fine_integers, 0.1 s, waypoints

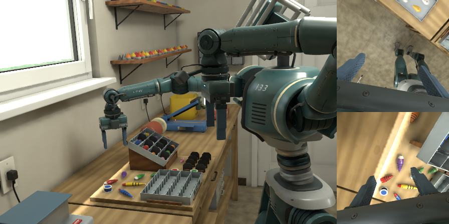R 615 -334 162, 0 0 -100, -96 -28 0, 72. L 314 274 375, 0 0 -100, 0 -100 0, 110. Base. Camera 489 1078 603, -7 -97 -22, -100 9 -5
61516,-33403,16247,25127,-18845,-25,7200,31381,27387,37537,-31415,-2,-6,11000,0,0,0

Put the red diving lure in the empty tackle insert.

62789,-28613,10627,26290,-17303,-47,7200,31383,27388,37537,-31418,-1,-6,11000,-2,-2,0
